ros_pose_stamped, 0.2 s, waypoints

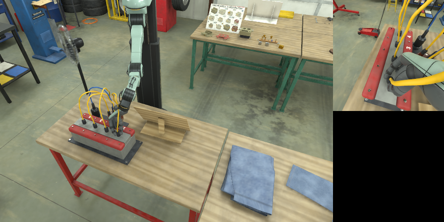R 846 -23 153, 53 14 -84, -39 -84 -38, 0, tips 5 42 146, 29 67 149, 8 53 81, -14 50 72. Base. Camera 1749 379 1186, -73 -8 -67, -9 100 -2
pose: {position: {x: 0.8463, y: -0.0231, z: 0.1527}, orientation: {x: -0.926, y: 0.249, z: -0.246, w: 0.141}}
gripper: {position: 0.0000}
thumb: {thumb_x: 0.0046, thumb_y: 0.0422, thumb_z: 0.1459}
index: {index_x: 0.0287, index_y: 0.0667, index_z: 0.1488}
middle: {middle_x: 0.0083, middle_y: 0.0526, middle_z: 0.0806}
ring: {ring_x: -0.0136, ring_y: 0.0501, ring_z: 0.0717}
base: {forward: 0.0000, left: 0.0000, turn_left: 0.000}

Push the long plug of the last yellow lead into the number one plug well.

pose: {position: {x: 0.8401, y: -0.0267, z: 0.1565}, orientation: {x: -0.926, y: 0.250, z: -0.244, w: 0.141}}
gripper: {position: 0.0373}
thumb: {thumb_x: 0.0176, thumb_y: 0.0147, thumb_z: 0.1480}
index: {index_x: 0.0179, index_y: 0.0962, index_z: 0.1490}
middle: {middle_x: 0.0083, middle_y: 0.0526, middle_z: 0.0890}
ring: {ring_x: -0.0136, ring_y: 0.0478, ring_z: 0.0788}
